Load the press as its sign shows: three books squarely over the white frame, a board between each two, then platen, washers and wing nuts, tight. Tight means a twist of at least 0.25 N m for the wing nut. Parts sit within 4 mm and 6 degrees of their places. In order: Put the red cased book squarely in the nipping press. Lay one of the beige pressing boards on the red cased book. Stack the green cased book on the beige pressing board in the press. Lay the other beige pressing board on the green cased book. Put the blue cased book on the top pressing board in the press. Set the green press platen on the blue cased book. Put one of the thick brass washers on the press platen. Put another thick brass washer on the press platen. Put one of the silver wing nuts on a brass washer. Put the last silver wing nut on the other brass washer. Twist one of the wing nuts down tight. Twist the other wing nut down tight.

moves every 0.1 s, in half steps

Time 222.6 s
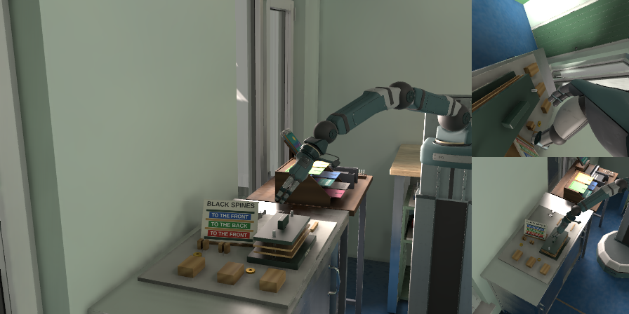C513 R538616622450585519464500407072t515503624i521590625m504590625e643547687

hold
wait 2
Rt500498501i499502501m500494499
Rt500494501i498507501m500478491
Rt500488500i496512500m501458469
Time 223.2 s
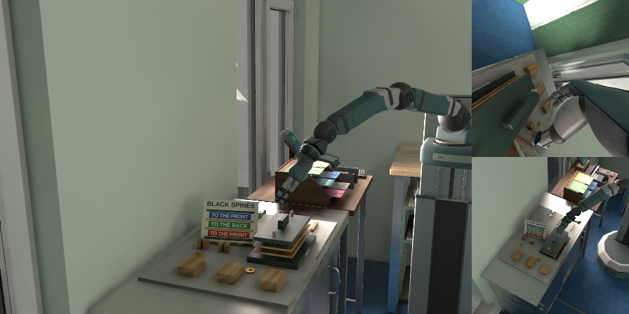C513 R538616622450585519464500407072t515501625i520593626m504583623e643547687

Rt500487498i495512498m502461455
Ri496508498
hold
Rm500498493
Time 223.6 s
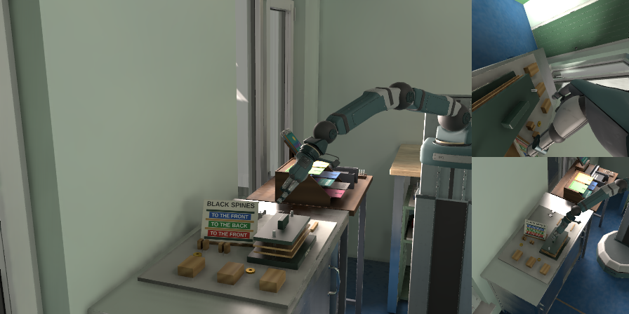C513 R538616622450585519464500407071t515489623i515605624m506544580e643547687

Rm500499495
R501500503t500510501i500495501m500500496
R497502517498506496500t500516500i500489502
R492504537494512494500t500515498i500488501
